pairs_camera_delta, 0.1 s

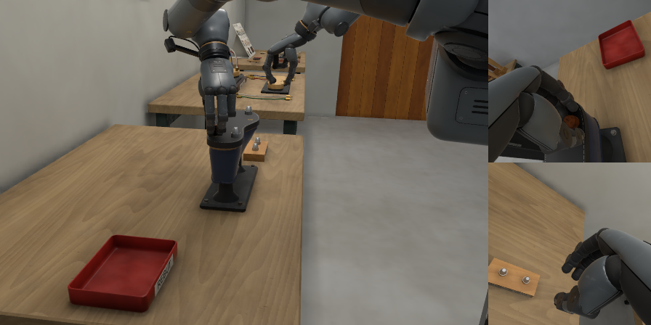R 104 -241 1261, -2 94 34, -93 -14 33, 29, tips 17 24 124, 26 69 125, 6 69 125, -13 40 67. L -65 -76 899, -2 94 34, -26 -34 90, 25, tips 17 -26 124, 25 -68 125, 6 -68 125, -13 -41 66. Base. Camera 416, 2 -94 -34

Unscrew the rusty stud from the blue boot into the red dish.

R: position x=+0 y=+0 z=+0 grip=-1 thumb thumb_x=+0 thumb_y=+0 thumb_z=+0 index index_x=+0 index_y=+0 index_z=+0 middle middle_x=+0 middle_y=+0 middle_z=+0 ring ring_x=+0 ring_y=-1 ring_z=+1 | L: position x=+1 y=+1 z=+0 rotation rx=-0.7 ry=+25.9 rz=+9.3 grip=+1 thumb thumb_x=+0 thumb_y=+0 thumb_z=+0 index index_x=+0 index_y=-1 index_z=+0 middle middle_x=+0 middle_y=+0 middle_z=+0 ring ring_x=+0 ring_y=+0 ring_z=+0 | base forward=+0 left=+0 turn_left=+0.0
